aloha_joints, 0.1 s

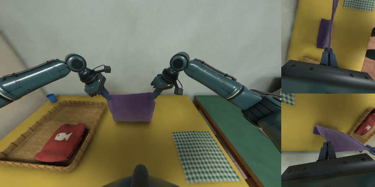R joints 78 32 -63 96 84 -87 -153, 510 -71 301, 16 36 -92, -57 79 21, 4. L joints 86 50 -75 100 96 -79 -40, 505 166 298, 16 -36 -92, -99 -3 -17, 3. Torso joints 441. Base. Head 0 36. Camera 117 0 605, 81 0 -59, 0 -100 0
[1.504, 0.865, -1.315, 1.739, 1.674, -1.385, -0.707, 0.03, 1.360, 0.566, -1.107, 1.678, 1.465, -1.526, -2.677, 0.04, 0.441, 0.000, 0.000, 0.000, 0.000, 0.630]

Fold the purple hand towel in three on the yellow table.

[1.465, 0.904, -1.326, 1.822, 1.655, -1.362, -0.675, 0.00, 1.315, 0.598, -1.119, 1.759, 1.451, -1.509, -2.661, 0.00, 0.441, 0.000, 0.000, 0.000, 0.000, 0.630]
